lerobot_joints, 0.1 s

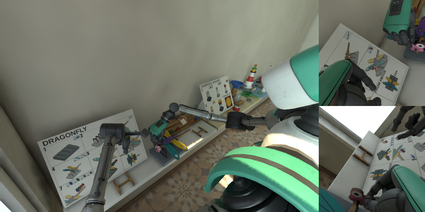R joints 52 16 -52 78 74 -71 -46, 495 50 909, -1 7 -100, 5 100 7, 0, tips 16 40 125, 16 56 125, 7 45 63, -10 43 56, -22 42 51. L joints 40 63 -36 112 71 -65 0, 487 230 992, 0 0 -100, -81 59 0, 6, tips 15 -32 124, 15 -62 126, 6 -44 74, -10 -40 66, -21 -39 60. Torso joints 312. Base. Camera 54 424 1498, 65 -56 -51, -63 -77 4
{"right_j1.pos": 52.1, "right_j2.pos": 15.8, "right_j3.pos": -51.7, "right_j4.pos": 77.6, "right_j5.pos": 74.2, "right_j6.pos": -71.2, "right_j7.pos": -45.8, "right_grip.pos": 0, "right_thumb_x.pos": 15.5, "right_thumb_y.pos": 40.1, "right_thumb_z.pos": 124.6, "right_index_x.pos": 16.3, "right_index_y.pos": 56.1, "right_index_z.pos": 125.3, "right_middle_x.pos": 6.6, "right_middle_y.pos": 45.1, "right_middle_z.pos": 63.2, "right_ring_x.pos": -10.2, "right_ring_y.pos": 42.8, "right_ring_z.pos": 55.7, "right_little_x.pos": -22.1, "right_little_y.pos": 42.1, "right_little_z.pos": 50.8, "left_j1.pos": 40.5, "left_j2.pos": 63.2, "left_j3.pos": -36.1, "left_j4.pos": 112.3, "left_j5.pos": 71.4, "left_j6.pos": -64.7, "left_j7.pos": 0.3, "left_grip.pos": 6, "left_thumb_x.pos": 15.1, "left_thumb_y.pos": -32.0, "left_thumb_z.pos": 124.1, "left_index_x.pos": 15.4, "left_index_y.pos": -61.5, "left_index_z.pos": 125.6, "left_middle_x.pos": 6.3, "left_middle_y.pos": -43.7, "left_middle_z.pos": 74.1, "left_ring_x.pos": -9.8, "left_ring_y.pos": -40.2, "left_ring_z.pos": 65.8, "left_little_x.pos": -21.5, "left_little_y.pos": -39.4, "left_little_z.pos": 59.5, "t1.pos": 312.4, "forward.pos": 0.0, "left.pos": 0.0, "turn_left.pos": 0.0}

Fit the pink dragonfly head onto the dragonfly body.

{"right_j1.pos": 51.7, "right_j2.pos": 15.6, "right_j3.pos": -51.8, "right_j4.pos": 77.0, "right_j5.pos": 74.0, "right_j6.pos": -70.7, "right_j7.pos": -46.4, "right_grip.pos": 0, "right_thumb_x.pos": 17.2, "right_thumb_y.pos": 51.1, "right_thumb_z.pos": 121.0, "right_index_x.pos": 17.9, "right_index_y.pos": 45.8, "right_index_z.pos": 121.7, "right_middle_x.pos": 6.5, "right_middle_y.pos": 44.6, "right_middle_z.pos": 63.3, "right_ring_x.pos": -10.3, "right_ring_y.pos": 42.9, "right_ring_z.pos": 55.4, "right_little_x.pos": -21.7, "right_little_y.pos": 42.2, "right_little_z.pos": 50.9, "left_j1.pos": 40.5, "left_j2.pos": 63.2, "left_j3.pos": -36.1, "left_j4.pos": 112.3, "left_j5.pos": 71.4, "left_j6.pos": -64.7, "left_j7.pos": 0.3, "left_grip.pos": 6, "left_thumb_x.pos": 15.3, "left_thumb_y.pos": -32.0, "left_thumb_z.pos": 124.1, "left_index_x.pos": 15.2, "left_index_y.pos": -61.9, "left_index_z.pos": 125.3, "left_middle_x.pos": 6.2, "left_middle_y.pos": -43.4, "left_middle_z.pos": 74.3, "left_ring_x.pos": -9.9, "left_ring_y.pos": -40.2, "left_ring_z.pos": 65.9, "left_little_x.pos": -21.1, "left_little_y.pos": -39.0, "left_little_z.pos": 60.0, "t1.pos": 312.4, "forward.pos": 0.0, "left.pos": 0.0, "turn_left.pos": 0.0}
